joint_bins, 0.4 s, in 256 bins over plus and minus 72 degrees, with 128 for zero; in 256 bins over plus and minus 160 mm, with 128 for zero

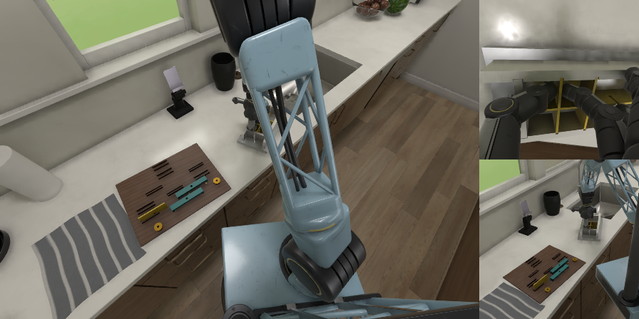R joints -34 31 -32 117 19 28 21, 670 47 978, 17 -10 -98, 84 -50 20, 2, tips 0 -14 175, 30 97 176, 0 11 178, -30 100 175. Torso joints 537. Camera 10 196 1676, 55 -6 -83, -11 -99 0

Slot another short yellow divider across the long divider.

128 128 128 128 128 128 128 13 128 127 129 128 126 128 128 131 128 128 128 128 128
